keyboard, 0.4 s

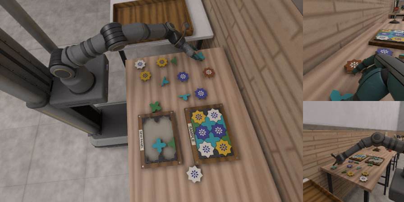R 203 682 570, 73 66 17, 23 0 -97, 43, tips 13 2 104, 13 77 105, 5 36 62. Base. Camera 1586, -8 91 40, 100 8 0

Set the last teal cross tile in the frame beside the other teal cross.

> d5 f18 w11 q1 x1
